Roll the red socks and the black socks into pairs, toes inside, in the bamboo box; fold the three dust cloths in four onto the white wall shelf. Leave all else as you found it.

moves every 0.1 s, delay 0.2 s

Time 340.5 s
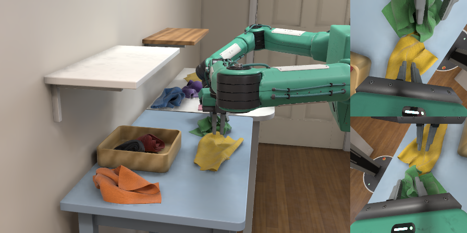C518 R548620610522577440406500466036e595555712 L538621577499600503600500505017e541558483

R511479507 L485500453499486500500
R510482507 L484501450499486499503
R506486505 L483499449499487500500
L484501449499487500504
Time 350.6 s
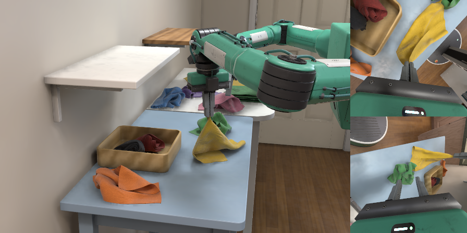C518 R553598629480572434492432427039e629555732 L529589543506600503597493522001e557546455

R500498499499490516500 L509473517499506501500e492484516
R500498499499490516500e507506503 L509473519499505501500
R500498499499490517500 L509472520500505501500
R500497499499490517500 L508473521500505501500
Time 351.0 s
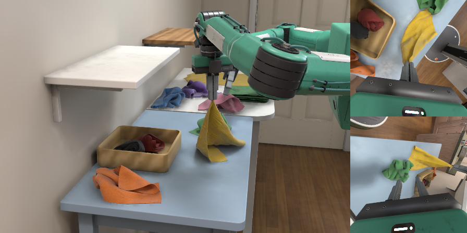C518 R552598629475567430516431429039e633558733 L531579550505600502599495515001e554539462

R501499499499490516500 L508474521500505501500
R500498499499490516500 L508475521500506501500
R500499499499490516500 L508476520500506500500
R501499499499490516500 L508477519500505501500
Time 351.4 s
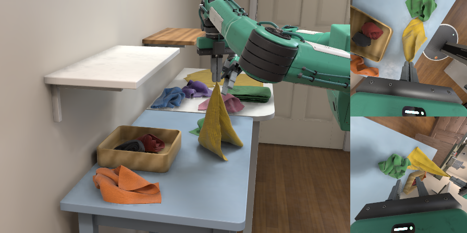C518 R552598628471559425543437435039e636562734 L535568559504600501600496508001e550533471

R501499499499490516500 L508479519500505501500e495485520
R501499498499490516500 L507480518500505501500e498482518
R500499498499490516500 L506482517500505501500e501478516
R501500498499490516500 L506484516500505501500e502479516
